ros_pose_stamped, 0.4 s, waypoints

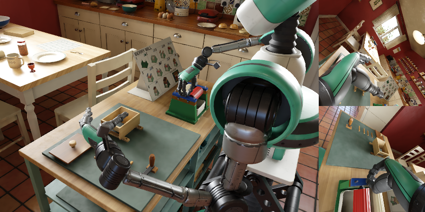R 396 -275 151, 1 -1 -100, 47 88 0, 5, tips 22 39 121, 23 52 123, 8 66 128, -10 43 56, -22 42 51. L 409 281 322, 31 -95 8, -95 -30 12, 96, tips 15 12 123, 21 -106 124, 4 -106 125, -13 -107 122, -28 -104 102. Base. Camera -33 735 738, 42 -74 -52, -85 -52 5
right_pose: {position: {x: 0.3961, y: -0.2748, z: 0.1510}, orientation: {x: 0.244, y: 0.970, z: -0.002, w: 0.004}}
right_gripper: {position: 0.0053}
right_thumb: {thumb_x: 0.0218, thumb_y: 0.0391, thumb_z: 0.1211}
right_index: {index_x: 0.0230, index_y: 0.0524, index_z: 0.1230}
right_middle: {middle_x: 0.0076, middle_y: 0.0663, middle_z: 0.1279}
right_ring: {ring_x: -0.0100, ring_y: 0.0429, ring_z: 0.0559}
right_little: {little_x: -0.0217, little_y: 0.0419, little_z: 0.0507}
left_pose: {position: {x: 0.4090, y: 0.2810, z: 0.3220}, orientation: {x: 0.572, y: -0.365, z: 0.569, w: 0.464}}
left_gripper: {position: 0.0960}
left_thumb: {thumb_x: 0.0150, thumb_y: 0.0120, thumb_z: 0.1231}
left_index: {index_x: 0.0211, index_y: -0.1056, index_z: 0.1242}
left_middle: {middle_x: 0.0040, middle_y: -0.1062, middle_z: 0.1253}
left_ring: {ring_x: -0.0126, ring_y: -0.1069, ring_z: 0.1215}
left_little: {little_x: -0.0281, little_y: -0.1044, little_z: 0.1022}
base: {forward: 0.0000, left: 0.0000, turn_left: 0.000}

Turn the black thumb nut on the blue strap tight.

right_pose: {position: {x: 0.3976, y: -0.2809, z: 0.1490}, orientation: {x: 0.129, y: 0.992, z: -0.011, w: 0.006}}
right_gripper: {position: 0.0110}
right_thumb: {thumb_x: 0.0216, thumb_y: 0.0359, thumb_z: 0.1209}
right_index: {index_x: 0.0224, index_y: 0.0556, index_z: 0.1228}
right_middle: {middle_x: 0.0058, middle_y: 0.0689, middle_z: 0.1269}
right_ring: {ring_x: -0.0102, ring_y: 0.0431, ring_z: 0.0558}
right_little: {little_x: -0.0213, little_y: 0.0419, little_z: 0.0507}
left_pose: {position: {x: 0.4098, y: 0.2793, z: 0.3212}, orientation: {x: 0.573, y: -0.365, z: 0.568, w: 0.464}}
base: {forward: -0.0001, left: 0.0001, turn_left: 0.000}
